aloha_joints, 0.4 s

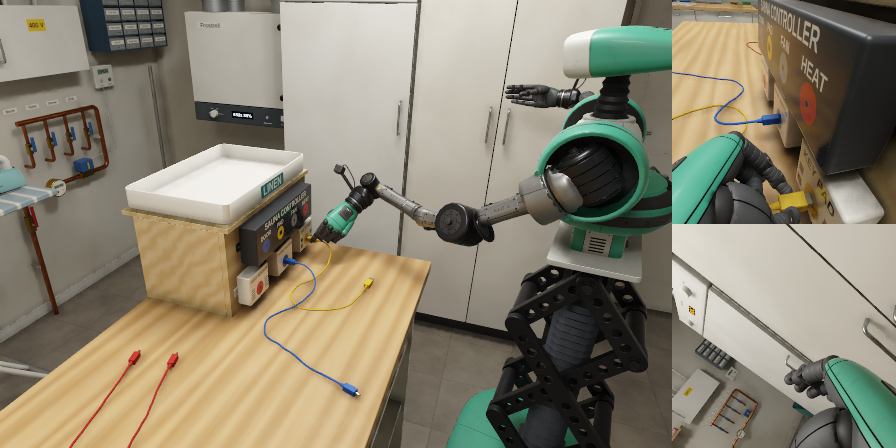R joints -38 30 83 132 -85 46 -110, 309 -506 1283, 85 53 -2, 53 -85 -2, 96, tips 15 -12 123, 21 106 124, 4 106 125, -13 107 122, -28 104 102. L joints 52 -1 -34 50 -29 -92 140, 667 202 933, 62 16 -77, 23 -97 -2, 2, tips 14 -37 123, 15 -61 125, 7 -45 63, -11 -43 56, -22 -42 51. Torso joints 327. Base. Camera 12 1206 1540, 46 -78 -43, -86 -51 1
[0.899, -0.017, -0.588, 0.878, -0.508, -1.600, 2.441, 0.02, 0.014, -0.037, 0.123, 0.015, -0.061, 0.125, 0.007, -0.045, 0.063, -0.011, -0.043, 0.056, -0.022, -0.042, 0.051, -0.657, 0.515, 1.450, 2.304, -1.490, 0.811, -1.924, 1.00, 0.015, -0.012, 0.123, 0.021, 0.106, 0.124, 0.004, 0.106, 0.125, -0.013, 0.107, 0.122, -0.028, 0.104, 0.102, 0.327, 0.000, 0.000, 0.000]

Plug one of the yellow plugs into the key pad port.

[0.937, -0.035, -0.592, 0.800, -0.501, -1.562, 2.459, 0.00, 0.021, -0.058, 0.114, 0.020, -0.036, 0.114, 0.007, -0.045, 0.063, -0.011, -0.043, 0.055, -0.021, -0.042, 0.051, -0.659, 0.523, 1.444, 2.302, -1.499, 0.806, -1.917, 1.00, 0.015, -0.012, 0.123, 0.021, 0.106, 0.124, 0.004, 0.106, 0.125, -0.013, 0.107, 0.122, -0.028, 0.104, 0.102, 0.327, 0.000, 0.000, 0.000]
